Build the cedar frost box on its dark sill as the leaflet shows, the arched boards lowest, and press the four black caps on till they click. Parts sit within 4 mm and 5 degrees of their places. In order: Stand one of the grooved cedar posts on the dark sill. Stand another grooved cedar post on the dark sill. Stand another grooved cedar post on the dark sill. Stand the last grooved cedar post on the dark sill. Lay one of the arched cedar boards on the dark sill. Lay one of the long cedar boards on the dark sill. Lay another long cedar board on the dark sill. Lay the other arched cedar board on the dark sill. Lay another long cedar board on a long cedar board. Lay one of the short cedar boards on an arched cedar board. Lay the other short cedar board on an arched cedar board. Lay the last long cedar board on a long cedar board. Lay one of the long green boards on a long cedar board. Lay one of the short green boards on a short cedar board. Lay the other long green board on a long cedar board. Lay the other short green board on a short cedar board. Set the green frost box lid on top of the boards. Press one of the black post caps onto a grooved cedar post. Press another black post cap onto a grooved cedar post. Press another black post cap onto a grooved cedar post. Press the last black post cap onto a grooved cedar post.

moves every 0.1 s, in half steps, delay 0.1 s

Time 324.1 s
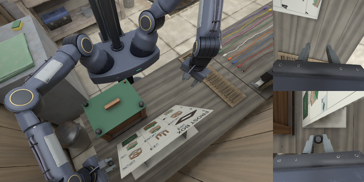C562 R455667247535590526561500421023e393597294 L551647337500600500431500573044e559544401

R493400558
R498406569e461434538
R506418581
R512428588
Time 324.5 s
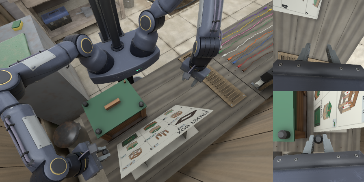C562 R454646259534590526561500421023e385581302 L551647337500600500431500573044e559544401

R519438596
R522446602
R521456605501500499500
R525460609
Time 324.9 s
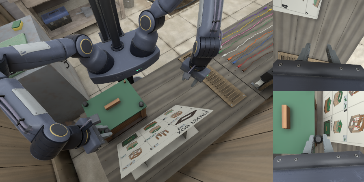C562 R458634279534590526561500421023e380567312 L552647337500600500431500573044e559544401

R525470609
R527476610
R525484612
R527488613e502464541
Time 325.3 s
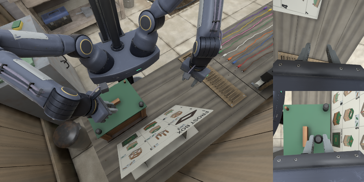C562 R464629301535590526561500421023e378556323 L552647337500600500431500573044e559544401

R525496615e502468538
R521504616
R515514613
R510522610
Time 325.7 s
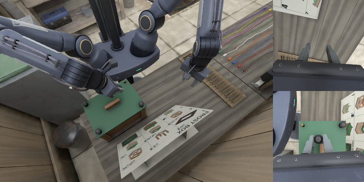C562 R469629324535590526561500421023e380548332 L552647337500600500431500573044e559544401

R504532594
R496538573
R495532545
R497522521
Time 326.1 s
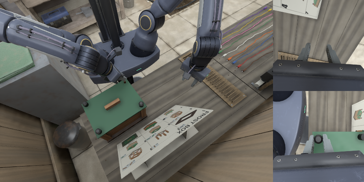C562 R470636342535590527561500421023e382544336 L552647337500600500431500573044e559545401

R498512507
hold
R499498501
hold
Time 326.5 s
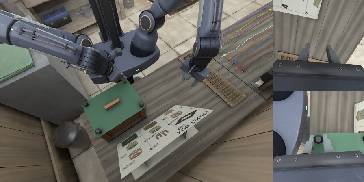C562 R470638343535590527561500421023e383544335 L552647337500600500431500573044e559545401

R499500501
R500508500
R501516499
R501522499
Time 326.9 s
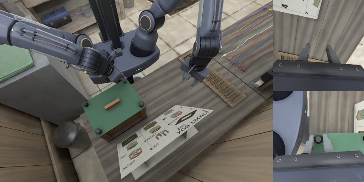C562 R470639343535590527561500421023e383544334 L552647337500600500431500573044e559544401

R500524500
R500522500
R499518501
R499514501
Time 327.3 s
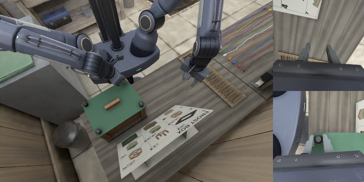C562 R470644343535590527561500421023e385547329 L552647337500600500431500573044e559544401

R499508501
R499504501
hold
hold
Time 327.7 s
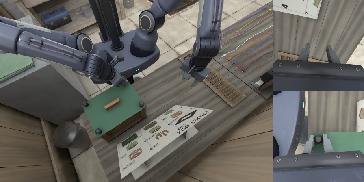C562 R470646343535590527561500421023e386547328 L552647337500600500431500573044e559544401

hold
R500502503
R500506503
R499510501
R499510501
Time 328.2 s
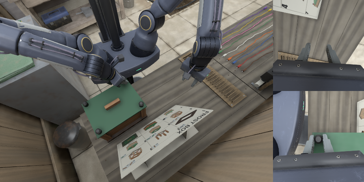C562 R470647343535590527561500421023e387548327 L552647337500600500431500573044e559544401

R499510501
R499514501
R499518501
R499500501
